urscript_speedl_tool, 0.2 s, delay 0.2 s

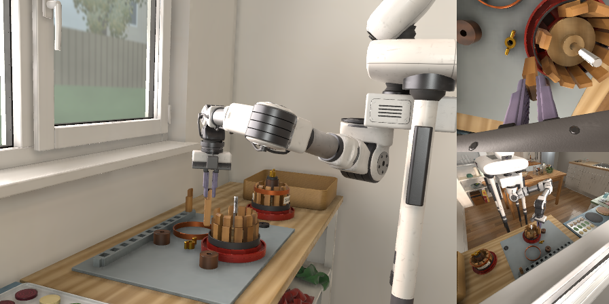R -40 302 1271, -2 100 -1, 99 2 11, 11. Base. Camera 494, 1 14 99, 100 -5 0

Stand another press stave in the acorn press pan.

speedl(in_tool([0.000, 0.003, 0.030, -0.03, 0.00, -0.03]), a=5)
rq_move(255)
set_base([0.000, 0.000, 0.00])
